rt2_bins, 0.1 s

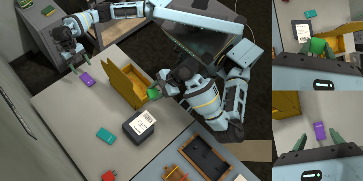R 592 -312 104, 0 50 -86, 100 1 0, 78. L 471 95 235, 49 -33 -80, -36 -92 16, 45. Base. Camera 829 393 1116, -31 -36 -88, -75 66 0

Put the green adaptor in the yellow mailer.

0 128 128 128 128 128 128 75 118 113 124 132 130 125 174 128 128 128
